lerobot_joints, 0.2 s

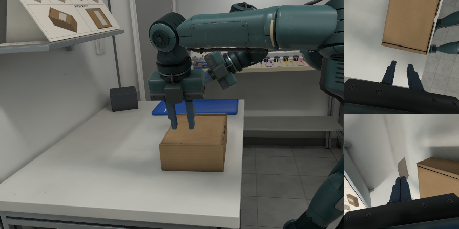R joints 113 26 -107 122 -138 88 18, 516 -73 165, 88 -8 -47, -46 5 -88, 0. L joints 115 34 -113 69 -54 85 -72, 551 201 145, -6 -26 -96, -98 20 1, 28. Torso joints 381. Base. Camera 547 878 387, 4 -95 -31, -100 -1 -8
{"right_j1.pos": 112.7, "right_j2.pos": 25.7, "right_j3.pos": -107.4, "right_j4.pos": 121.8, "right_j5.pos": -137.6, "right_j6.pos": 87.7, "right_j7.pos": 17.6, "right_grip.pos": 0, "left_j1.pos": 114.6, "left_j2.pos": 34.5, "left_j3.pos": -112.8, "left_j4.pos": 68.8, "left_j5.pos": -53.8, "left_j6.pos": 85.4, "left_j7.pos": -71.9, "left_grip.pos": 25, "t1.pos": 381.3, "forward.pos": 0.0, "left.pos": 0.0, "turn_left.pos": 0.0}

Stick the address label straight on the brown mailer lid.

{"right_j1.pos": 111.4, "right_j2.pos": 16.3, "right_j3.pos": -105.2, "right_j4.pos": 118.8, "right_j5.pos": -134.9, "right_j6.pos": 94.4, "right_j7.pos": 22.2, "right_grip.pos": 0, "left_j1.pos": 114.6, "left_j2.pos": 34.5, "left_j3.pos": -112.8, "left_j4.pos": 68.8, "left_j5.pos": -53.8, "left_j6.pos": 85.4, "left_j7.pos": -71.9, "left_grip.pos": 25, "t1.pos": 381.2, "forward.pos": 0.1, "left.pos": 0.0, "turn_left.pos": 0.0}
